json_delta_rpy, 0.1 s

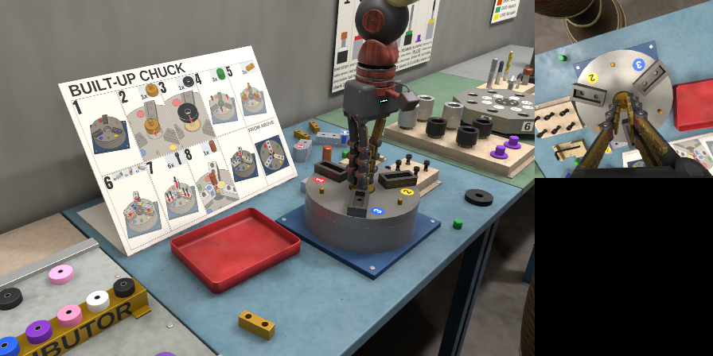R 454 228 112, -1 0 -100, 0 100 0, 12. Camera -93 780 507, 75 -47 -47, -53 -85 1

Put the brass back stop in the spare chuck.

{"arm": {"position": {"x": -0.3, "y": 0.7, "z": -1.1}, "grip": 0.06}}
